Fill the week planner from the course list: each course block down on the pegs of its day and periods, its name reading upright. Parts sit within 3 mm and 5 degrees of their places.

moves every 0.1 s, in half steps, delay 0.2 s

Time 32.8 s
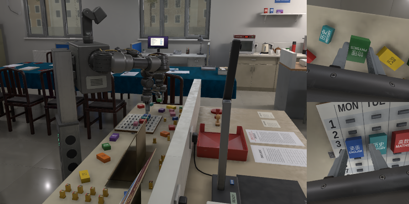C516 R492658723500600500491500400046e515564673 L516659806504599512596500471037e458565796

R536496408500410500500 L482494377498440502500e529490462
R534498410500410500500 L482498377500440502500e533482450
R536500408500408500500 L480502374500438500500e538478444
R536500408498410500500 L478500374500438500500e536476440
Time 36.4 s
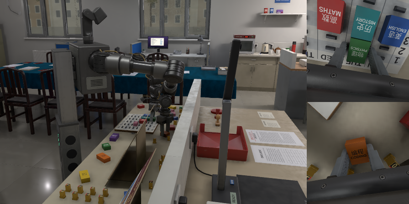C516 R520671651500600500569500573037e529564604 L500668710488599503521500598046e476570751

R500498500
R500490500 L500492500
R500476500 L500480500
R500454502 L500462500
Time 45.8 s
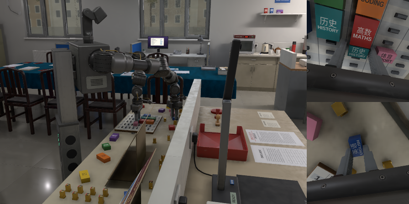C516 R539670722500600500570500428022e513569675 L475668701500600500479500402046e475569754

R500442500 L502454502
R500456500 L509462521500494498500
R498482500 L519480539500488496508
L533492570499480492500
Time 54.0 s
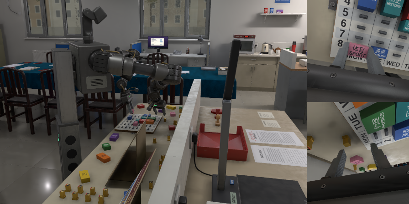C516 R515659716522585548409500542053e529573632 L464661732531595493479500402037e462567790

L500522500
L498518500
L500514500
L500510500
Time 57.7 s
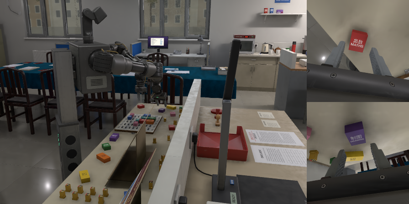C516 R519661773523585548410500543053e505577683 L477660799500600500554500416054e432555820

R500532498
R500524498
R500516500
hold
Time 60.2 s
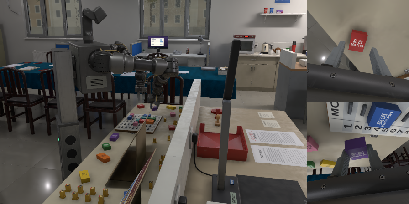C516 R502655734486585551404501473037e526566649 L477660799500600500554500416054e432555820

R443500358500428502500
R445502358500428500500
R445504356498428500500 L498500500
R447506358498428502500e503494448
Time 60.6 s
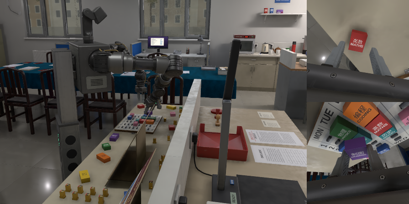C516 R491655707464585539427500432037e530561632 L477660799500600500554500416054e432555820

R452512375498436502500e501514454
R461518391500446502500e499526458
R471518422500460500500
R483516449498474500500
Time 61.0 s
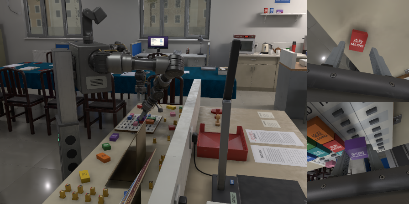C516 R481656681451585519464500407037e531559620 L476661799500600500554500416054e432555820

R492512475498486500500
R497504492
hold
hold
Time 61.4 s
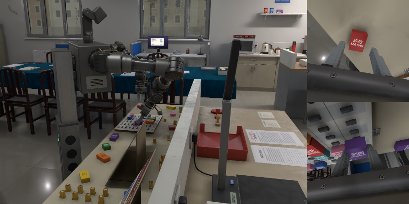C516 R478659672448585511479500402037e531562617 L477660799500600500554500416054e432555820

hold
R498506500 L500508500
R496514502 L500518500
R496524502 L500530500
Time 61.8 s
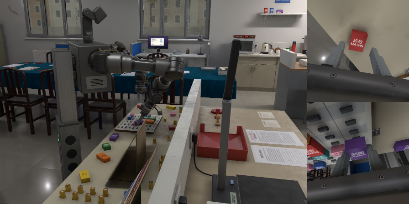C516 R478659672448585511479500402037e531562617 L477660799500600500554500416054e432555820

R498526502 L500536500500502500500
R498526500 L500536500
R500522500 L500532500
R500518500 L500524500e500522498
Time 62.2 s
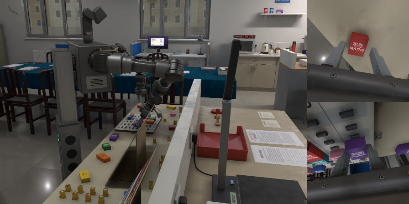C516 R477663672448585511479500402037e530565618 L477666799500600500554500416054e433559820

R500514500e496520494 L500516500e496524502
R498512500e497522490 L500510500
R498508500500500502510e497520488 L498504500500500500474
R498504500500500502509
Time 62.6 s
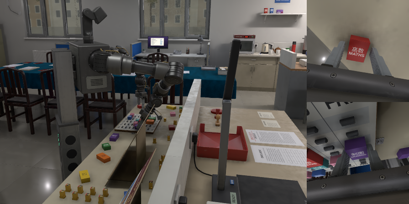C516 R477667672448585511479500402037e530568619 L477671799500600500554500416054e433563819

L500500500
R500500500
hold
hold
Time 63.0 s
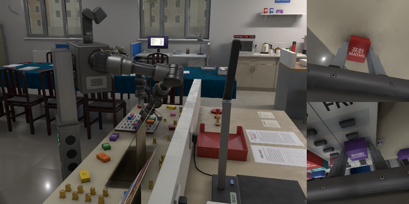C516 R477667672448584511479500402046e530571617 L477671799500600500554500416038e433564819

R500498500 L500498500
R500492500 L500490500
R500480500 L500476500
R500464500 L500454500
R504452500500504498500 L501438492
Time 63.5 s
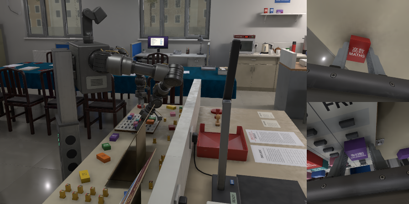C516 R477667672447584511479499402046e530571617 L477671799500600500554500416037e433564819

R522450503499516492500 L510438469500508500500
R549458509497534486508 L522448435500518500500
R577476515491552479500 L537468398500530500500
R595490516487564477500e500470474 L546482375500538502500e588486436
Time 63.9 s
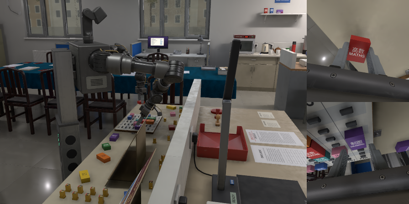C516 R479659672450586513475500403046e530565614 L477660797500600500552500415037e432558820

R607498517484570475500e501474490 L551494361500542502500
R607502515481572477500e502478504 L551496363500542500500
R605502515479572479500e504478526 L549500361500542500500
R605500513475574480500 L551500361498542500500
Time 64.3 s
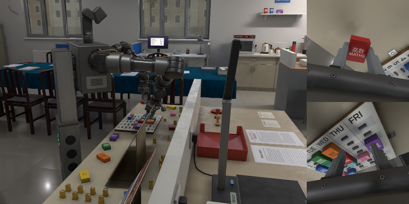C516 R496656675470593522439499421054e530559609 L485656774500600500531500405037e447554809

R602502511473572484500 L549502363498540500500
R598504508473570486500 L549502363498540498500
R584510508475560490500 L544508379500536498500
R568516504478550495500 L537514396500532498500
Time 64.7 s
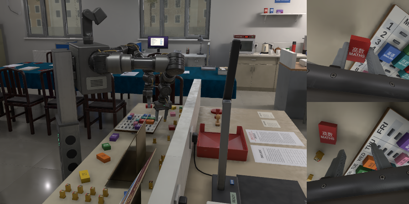C516 R517656678492599515408499460054e531555616 L495656747499600500503500400037e463556789

R546518503484534497500 L527518428500522500500e529508424
R528518502490522497500 L515518455500514500500
L507510478
R502506500
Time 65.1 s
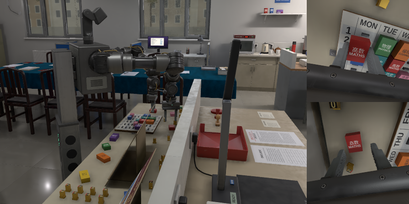C516 R531659679499600502400499494054e531556626 L502658726500600500482500402037e472559770

hold
R500498500500500500500
hold
R500500500
R500506502 L500504502
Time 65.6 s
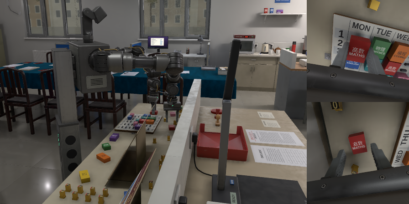C516 R532660679500600500400500498054e531557628 L503660724500600500479500402037e473559767

R498516502 L500508502
R498526502 L500516502
R498536500 L500524500
R500538500 L498528500
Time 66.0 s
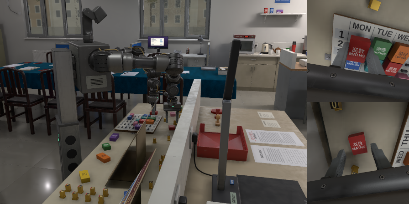C516 R532662679500600500400500498054e531558628 L503661724500600500479500402037e473560767

R500534500 L498524500
R500526500 L496518502
R498520500 L496516502
R500512500 L498512502
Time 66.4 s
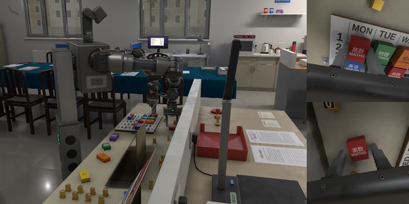C516 R532669679500600500400500498054e530563630 L503666724500600500479500402037e473563766

R500506500 L500508500
R500502500500500500474 L500504500500500500510
L500504500500500500509
hold
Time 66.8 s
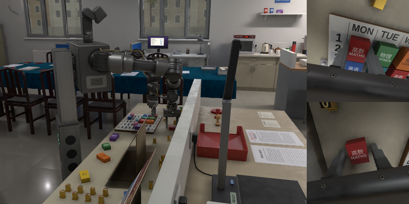C516 R532671679500600500400500498054e530565630 L503668724500600500479500402037e473565766

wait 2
R500500500
R500494500 L500494500
R500484500 L500486500
R500466500 L500472500
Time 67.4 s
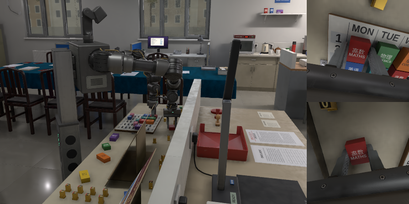C516 R532671679500600500400500498037e530565630 L503668724500600500479500402046e473565766

R500446500e504454494 L500456500
R494438500500496500500e504448494 L495448514500490500500
R486448497500488500500 L485452539500472500500
R478464495500480500500 L473462570500450502508
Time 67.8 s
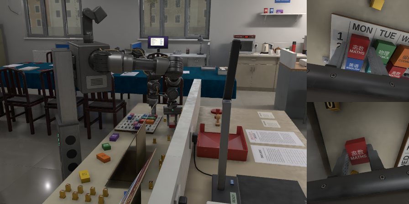C516 R532665679500600500400500498037e531561629 L503663724500600500479500402046e473562767

R472474494500474500500 L466472596500432504500
R464482492500466500500 L461482612500420504500
R456488491498460500500 L458488618500414504500e441496602
R451494489498454502500 L456494617498414504500e431500602
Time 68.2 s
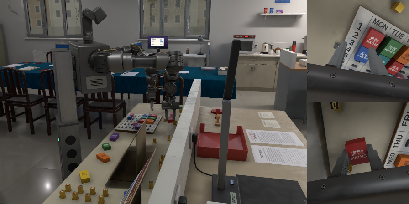C516 R529657678500600500401500486037e531554627 L499655736499600500509500400046e468558780

R447498486500452502500 L456498619498414504500e425504597
R447498486500450500500 L456500619498414502500e420510593
R447500486500450500500 L458502620498412502500e416508585
R449498487500450500500 L460500618498414502500
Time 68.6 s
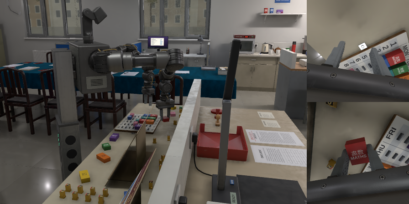C516 R520655676500600500409500458037e531552627 L491654759497600498562500422054e455557800

R447500486500452502500 L458500618496414502500
R447500486500452502500 L458500616496414502500
R447500486500450500500 L460500618496414502500
R449502487500452500500 L460500620498414500500
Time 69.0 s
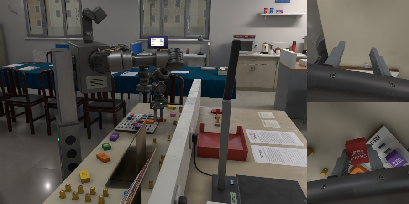C516 R509655673500600500429500430037e531551628 L483654782499600494595500470054e438559816

R453504489500456500500 L460500620498414500500
R459506489500462500500 L460500618498414498500e422496533
R463508490500466500500 L460500618498414498500e426498527
R468512492500472500500 L462500618498414498500
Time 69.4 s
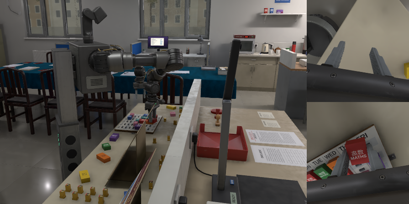C516 R499656671500600500455500411037e531552631 L475654806502600492596500529054e420561826

R476514492500478500500 L460504618498414498500
R484512495500482500500 L463506612498420498500
R490510497500488500500 L467510600498430498500
R494508500 L475512577500444498500
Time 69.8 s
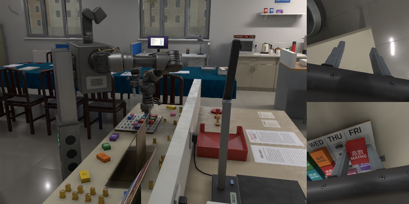C516 R493658669500600500474500404037e530555634 L468654829508599493563500577054e406561831

L484510553500462498500
L490508529502478498500
hold
L498500502
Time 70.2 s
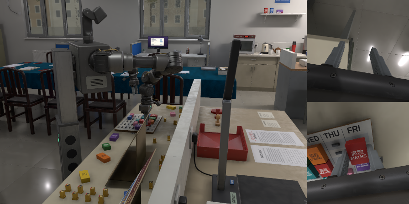C516 R492660669500600500479500402037e530557635 L462656845511599496528501596054e401564832

L500500500500500500500
L500500500
hold
hold
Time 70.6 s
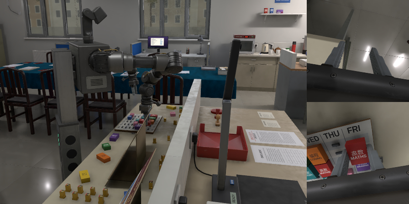C516 R492660669500600500479500402037e530557635 L462657847512599497524500597054e400564832

R498506498
R498514498500498500500e502504504
R498522500e502512504
R500526500
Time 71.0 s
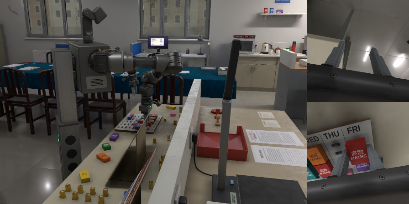C516 R491660669500600500479500402037e530557635 L462657847512599497524500597054e400564832

R498526500
R498522500
R498518500
R498516500
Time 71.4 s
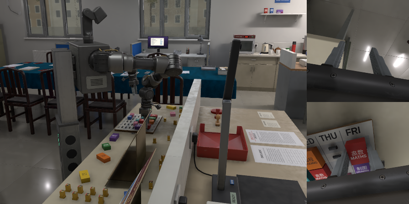C516 R491665669500600500480500402037e530561636 L462657847512599497524500597054e400564832

R500510500
R500506500500500500510
R500504500500500500509
hold
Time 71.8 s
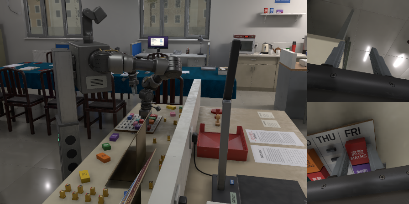C516 R491668669500600500479500402037e529564636 L462657847512599497524500597054e400564832

hold
R500498498
R498490498
R498480498
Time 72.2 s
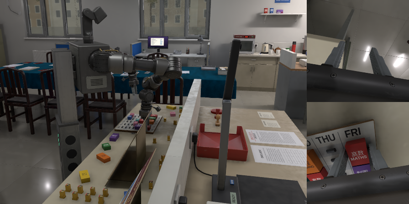C516 R491668669500600500480500402046e529564636 L462657847512599497524500597054e400564832

R500464500
R500452500
R490450497
R479456491500500500519
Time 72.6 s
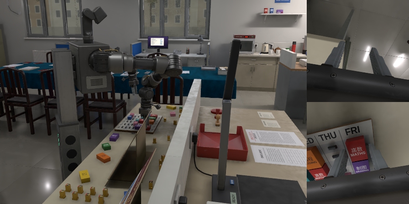C516 R491663669500600500480500402046e530561636 L462657847512599497524500597054e400564832

R461472483
R449488477
R451502477
R465506484e496512528
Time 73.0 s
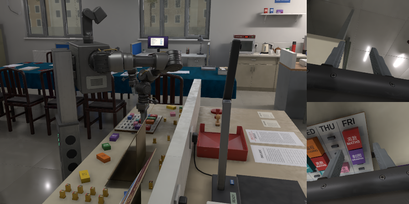C516 R486656667500600500479500402065e530555637 L462657847512599497524500597054e400564832

R481504491e497506518
Re497498510
hold
hold
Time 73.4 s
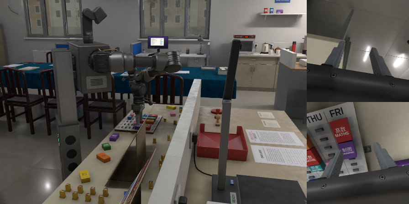C516 R480657664500600500479500402065e529557643 L462657847512599497524500597054e400564832

hold
B500500492
B500500479
L504498498 B500500463
